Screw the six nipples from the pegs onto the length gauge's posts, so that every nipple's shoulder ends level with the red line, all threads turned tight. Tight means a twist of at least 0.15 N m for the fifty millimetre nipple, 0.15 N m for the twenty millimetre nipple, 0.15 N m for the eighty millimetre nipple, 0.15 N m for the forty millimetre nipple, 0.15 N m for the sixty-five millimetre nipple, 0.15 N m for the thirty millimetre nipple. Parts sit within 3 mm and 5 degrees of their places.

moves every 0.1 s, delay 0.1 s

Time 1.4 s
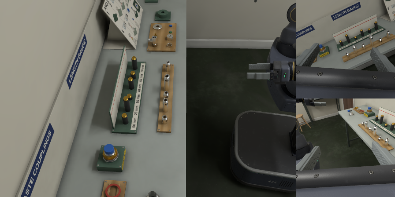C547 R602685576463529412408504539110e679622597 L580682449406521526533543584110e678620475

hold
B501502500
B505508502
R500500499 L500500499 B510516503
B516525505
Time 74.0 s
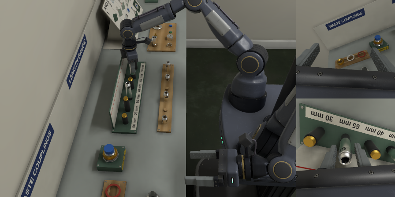C547 R467744524500600500555500416037e540658531 L519682354403521514522543588110e613620393

R501500500500441500500
R500499500500441500500e501510509
R500499500500442500500
R501499499500441500500
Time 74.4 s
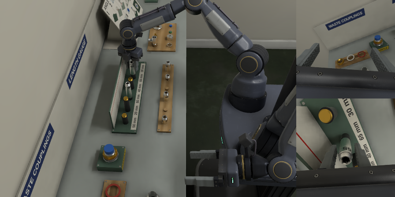C547 R467744524500600500597499475037e541662534 L519682354403521514522543588110e613620393

R501499500500441501500
R501499499500441501500e502509509
R501499500500441500500
R501499500500441500500
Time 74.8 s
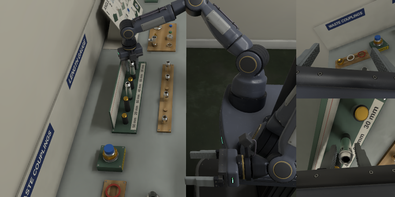C547 R467744524500600500583500556037e541665537 L519682354403521514522543588110e613620393

R501499500500442500500
R501499499500445501480
R501499499500464501500e500507505
R501500500500483500500
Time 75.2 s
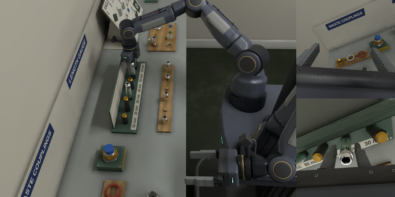C547 R467744524500600500524500597037e542668540 L519682354403521514522543588110e613620393

R501500500
R500499499500499500500
hold
hold
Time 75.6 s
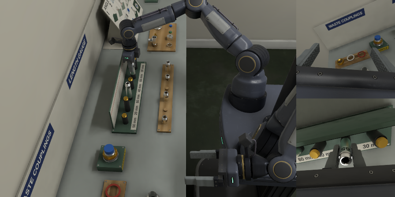C547 R467744524500600500522500598024e542669540 L519682354403521514522543588110e613620393

hold
R501498499500500500492
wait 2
R501499499500522500490
R501499499500543500500
R501499499500552500500
R501499499500553500500
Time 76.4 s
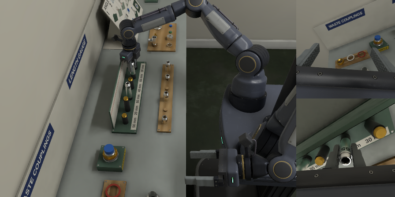C547 R467744524500600500564500577024e542666538 L519682354403521514522543588110e613620393

R501499499501554500500e499494495
R501499499501554500500
R501499499500554500500
R501499499500554500500
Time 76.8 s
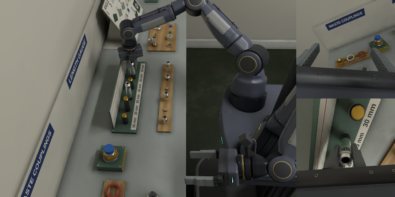C547 R467744524500600500600500501024e541663536 L519682354403521514522543588110e613620393

R501499499500554500500
R501499499500555500500
R501499499500553500500e498495493
R501499499500553500500
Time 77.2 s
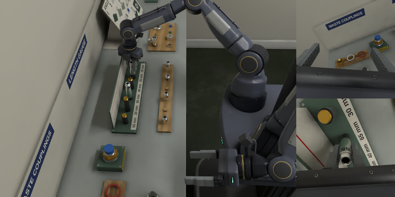C547 R467744524500600500578500437024e541660532 L519682354403521514522543588110e613620393

R501499499500553500500
R501499499500555500500
R501499499500555500500
R501499499500553500500e498495493
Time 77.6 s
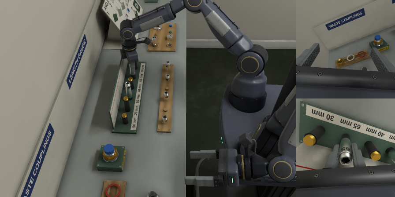C547 R467744524500600500512500401024e540657529 L519682354403521514522543588110e613620393

R501499499500548500500
R501499499500542500500
R501499499500534500500
R501498499500527500500
